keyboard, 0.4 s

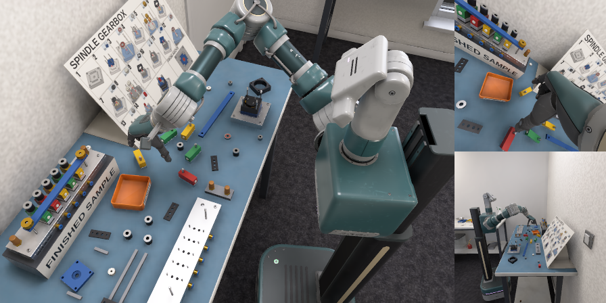R -208 767 597, 1 100 -1, -90 2 44, 71, tips 15 -12 123, 16 105 124, 6 44 74, -10 40 66, -21 39 60. Base. Camera 915, 0 79 61, 100 0 0

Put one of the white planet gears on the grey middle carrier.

> a61 f16 w29 i4 q10 l2 x30 thumb 0 18 1 index 0 -17 1
